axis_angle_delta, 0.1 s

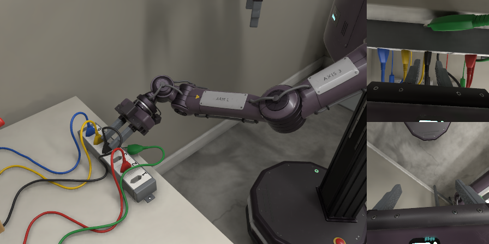R 375 -31 320, 0 0 -100, 0 100 0, 110. L 755 250 71, 64 66 -39, -71 70 2, 31. Camera 519 859 703, 4 -74 -67, -100 -5 0

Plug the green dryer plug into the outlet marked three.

right position: 0.0 0.0 0.0; rotation: 0.28 -0.96 -0.03 0.1
left position: -1.6 -1.7 0.8; rotation: -0.63 -0.65 0.43 2.3
